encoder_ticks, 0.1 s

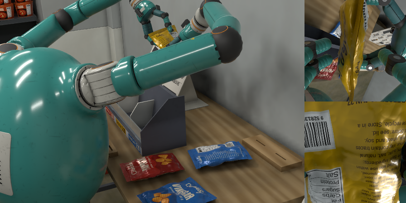R joints 101 81 -73 100 139 -64 -141, 469 -144 283, 7 70 -71, -100 5 -5, 96, tips 0 -61 145, 12 51 147, -12 53 146. L joints 106 41 -55 83 -63 71 -22, 465 -101 343, -2 -70 -71, -2 -71 70, 60, tips 0 39 145, 12 -38 147, -12 -38 147. Torso joints 474. Base. Camera -705 -1018 672, 71 60 -36, 63 -78 -7
3198,2971,1223,3188,3624,1321,440,96,0,-61,145,12,51,147,-12,53,146,3258,2514,1421,2992,1327,2854,1793,60,0,39,145,12,-38,147,-12,-38,147,474,0,0,2048

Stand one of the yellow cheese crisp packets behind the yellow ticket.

3197,2970,1222,3188,3624,1321,440,81,0,-57,146,12,48,147,-12,49,146,3256,2511,1418,2994,1323,2849,1795,60,0,39,145,12,-38,147,-12,-38,147,474,0,0,2048
